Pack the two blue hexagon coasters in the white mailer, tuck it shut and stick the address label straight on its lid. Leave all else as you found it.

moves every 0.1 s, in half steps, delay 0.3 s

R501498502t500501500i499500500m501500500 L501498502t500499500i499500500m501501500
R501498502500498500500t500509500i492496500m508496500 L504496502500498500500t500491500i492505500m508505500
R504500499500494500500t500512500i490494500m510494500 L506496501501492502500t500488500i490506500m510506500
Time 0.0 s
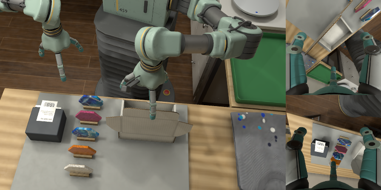C559 R435708407500600500595500468142t500418647i571541647m429541647e381668447 L511692364500600500405500532142t500582647i571459647m429459647e577649385

R509504498500486500500t500511500i491494500m509494500 L514492499500484503500t500489500i490506500m510505500
R515506493500478500500t500508499i491495499m509495499 L522490496501476504500t500492500i491505500m509505500
R520510490500468500500t500506500i491495500m509495500 L531488491502468506500t500494500i490506500m510505500
R523512487500462500500t500505500i491495500m509495500 L537486489503460508500t500495500i490506500m510506500
R525514486500458500500t500506500i490494500m510494500 L541486488503454508500t500495500i490505500m509506500
R525516486500456500500t500507500i490494500m510494500 L541484488503452508500t500493500i490505500m510506500
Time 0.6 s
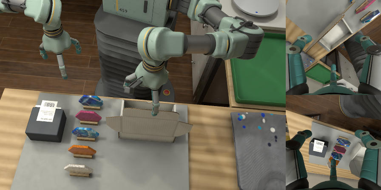C559 R436709406500600500597500476116t500433647i557533647m443533647e382668445 L513692363498600500403498523117t500567647i557467647m443467647e580649386

R526516485500456500500t500508500i490494500m510494500 L541484488503452508500t500492500i490506500m510506500
R526516485499456498500t500508500i490494500m510494500 L541484488503452508500t500492500i491506500m510505500
R526516485499456498500t500508500i490494500m510494500 L543486487503452508500t500492500i496503500m504502500
R525516486498454501500t500508500i490494500m510494500 L544488485505452506500t500491500i496502500m504502500
R525516486498454501500t500508500i495497500m505497500 L549492485505452506500t500491500
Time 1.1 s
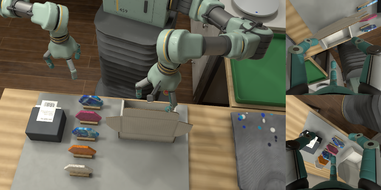C559 R441713402500600501600500507087t500443647i543525647m457525647e386669441 L522689360492600501401492490087t500557647i542475647m458476647e588651388

R525516486500454500500t500511500i495497500m505497500 L552496485508452507500t500499500i494503499m506504499
R525516486500456500500t500512500i496498500m504498500 L553498484508452507500t500489498i482510495m518510495
R525516486500456500500t500505500i498499500m502499500 L555500482508452507500t500496499i496503499m505503499
R525516486499456498500t500508498i487492496m513492496 L555502482508452507500t500497500i505497501m495497501
R525516486499456498500t500504500i499499500m501499500 L556502481508452507500
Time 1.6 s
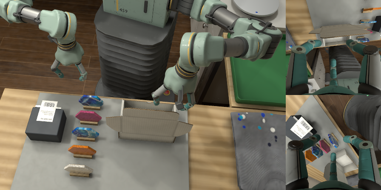C559 R447716399500600500592500539062t500457647i532518647m468518647e390669437 L531687357487599502411489456070t500547647i535479646m465480646e596654391

R525516486499456498500t500508498i491495497m509495497 L555502482508452507500
R523516484500456500500t500501501i505503502m495503502 L555502482508452507500
R523516484500456500500i504503501m496503501 L552504485511454507500
R525516486500456500500 L549508485511454507500
R525516486500456500500 L544510485511454507500
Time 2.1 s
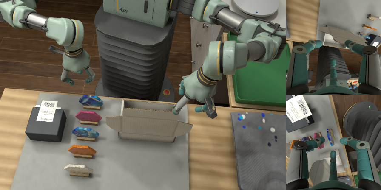C559 R452720395500600500575500566042t500468646i524514645m476514645e394669433 L543688352481598502432488427069t500543647i537479647m464479647e604658394

R523516487500456500500 L541514488512454506500
R519518488499456498500 L540514489513454507500
R515520490499456498500 L537516489513454507500
R511526494499454498500 L537516489513454507500
R506528498498454501500 L535518490513454507500
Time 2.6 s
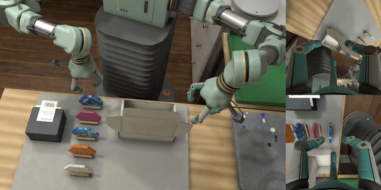C559 R457724392500600501550499587051t500466647i529517647m471517647e399669429 L553691348475597502461492408070t500543647i537478647m463479647e610662397

R501528502498458501500 L534516491512456506500
R500526503500462500500 L531514491512460506500
R500522503500470500500 L525510493510468503500
R500516503499478498500 L518506496507478502500
R500508503499488498500 L510502500504486502500
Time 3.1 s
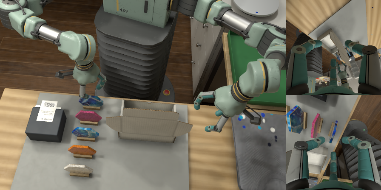C559 R459730390500600500520500598051t500466647i529517647m471517647e400671428 L561695345469595503493501400070t500543647i537478647m463479647e614667399

R498502504500494500500
hold
hold
hold
hold
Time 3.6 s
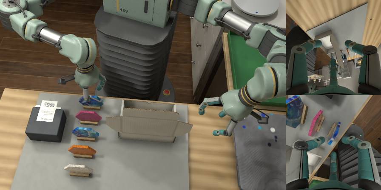C559 R459733390500600500507500600051t500466647i529517647m471517647e400672428 L564696344466594502507505400070t500543647i537478647m463479647e616668400

hold
R498496504 L497494505
hold
hold
R498496504
L498496504
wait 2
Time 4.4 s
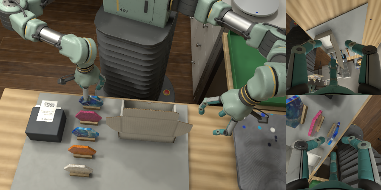C559 R459733390500600500507500600051t500466647i529517647m471517647e400672428 L564696345466594502507505400070t500543647i537478647m463479647e616668400

R500506503t500505500i496497500m504497500
R498514504
R498528504t500505500i496497500m504497500
R498538504t500505500i496498500m504498500
R498544501t500505500i496498500m504498500
R500544503t500505500i496498500m504498500
R500534503t500505500i496498500m504498500
R500522503t500505500i496498500m504498500
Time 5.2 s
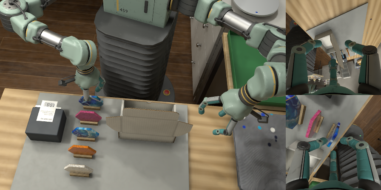C559 R459738391500600500507500600038t500473647i524514647m476514647e399676428 L564696345466594502507505400070t500543647i537478647m463479647e616668400

R500510503t500505500i496497500m504497500
Rt500505500i496497500m504497500
Rt500505500i496497500m504497500
Rt500505500i495498500m505498500
Rt500505500i495498500m505498500
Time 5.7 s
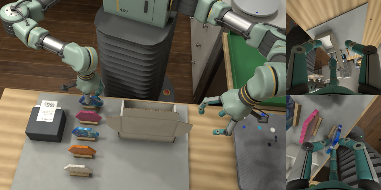C559 R459744391500600500507500600025t500481647i518510647m482510647e399679427 L564696345466594502507505400070t500543647i537478647m463479647e616668400

Rt500501500i495497500m505497500
Ri500499500m505497500
Rm505496499
Rm506496499
Rt500503499i498499499m502498499
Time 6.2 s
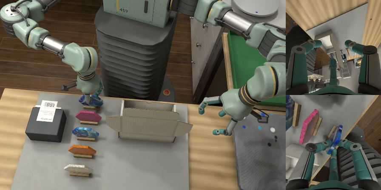C559 R459744390500600500507500600014t500485647i513508647m487508647e399679427 L564696345466594502507505400070t500543647i537478647m463479647e616668400

Rt500508497i492495496m507495496
Rt500513494i486492493m512492492
Rt500515492i484490490m516489489
Ri489491492m513489490
R498494504t500515492i491491493m511489491 L500498503500498500500
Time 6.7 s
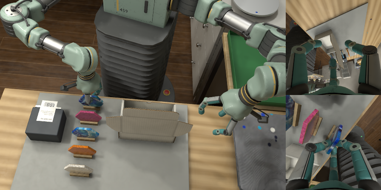C559 R459744390500600500507500600007t500486647i509507645m493507646e399679427 L564696345466594502507505400070t500543647i537478647m463479647e616668400

R498488504t500514493i491491494m511488492 L498498504500496500500
R498476504i492490494m510488492 L498500504504490502500
R500460503 L498502504507484502500
R501440504 L498504504510478503500
R501420504 L498506504512472503500
R504408502502502499500i492490494m509487491 L498506504514468505500
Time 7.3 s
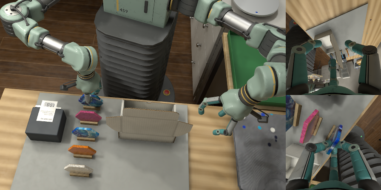C559 R459742391500600500507500600005t500486647i507506645m494506646e399678427 L564696345466594502510506401070t500543647i537478647m463479647e616669400

R509408498503508498500 L497508502514466505500
R516424495505514493500 L497508502514466505500
R527446492510522490500t500516492i493490495m508487493 L497510502514468505500
R536468487512530486500 L497508502515468506500
R543488484515536483500 L497508502515468506500
